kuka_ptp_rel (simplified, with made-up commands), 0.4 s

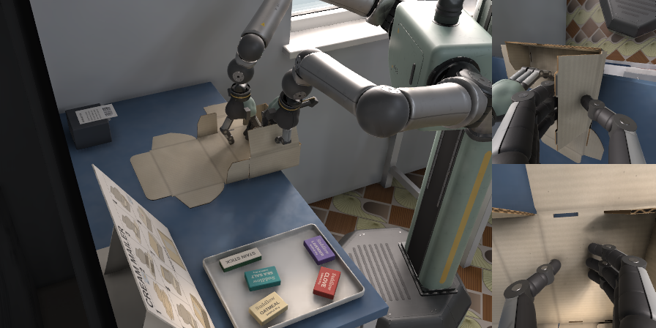R joints 111 15 -127 89 -60 21 -35, 569 -104 820, 0 0 -100, -95 -31 0, 37, tips 0 -29 145, 23 29 146, 0 25 146, -23 28 146. L joints 111 36 -104 119 -56 9 104, 482 26 923, 12 -40 -91, -27 87 -42, 20, tips 0 19 144, 23 -18 146, 0 -18 146, -23 -18 146. Torso joints 626. Base. Camera 717 1273 1820, -9 -78 -62, -99 11 1

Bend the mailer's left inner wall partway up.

R: PTP_REL {A1 0.08, A2 0.06, A3 0.02, A4 0.05, A5 -0.03, A6 0.05, A7 -0.01}
R: GRIP(44.1)
R: SET_index({index_x 0.0, index_y -1.2, index_z -0.1})
L: PTP_REL {A1 9.44, A2 -3.90, A3 1.32, A4 -4.19, A5 -9.46, A6 12.72, A7 1.39}
L: GRIP(37.3)
L: SET_thumb({thumb_x 0.0, thumb_y 13.3, thumb_z 1.3})
L: SET_index({index_x 0.0, index_y -11.0, index_z 0.8})
L: SET_middle({middle_x 0.0, middle_y -10.8, middle_z 1.1})
L: SET_ring({ring_x 0.0, ring_y -10.6, ring_z 1.0})
